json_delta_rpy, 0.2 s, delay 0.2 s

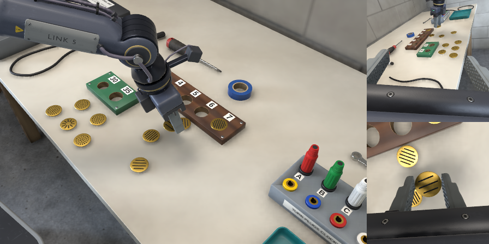R 504 -549 868, 23 -12 -97, -44 -90 0, 39. L 421 88 1004, 20 -98 -7, -94 -17 -30, 110. Camera 106 -879 1398, 55 42 -72, 59 -81 -2

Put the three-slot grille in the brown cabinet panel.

{"right": {"position": {"x": 23.3, "y": 39.7, "z": -0.7}, "rotation": {"roll": 0.4, "pitch": 0.1, "yaw": 4.2}, "grip": 0.27}, "left": {"position": {"x": 0.0, "y": 0.1, "z": 0.0}}}
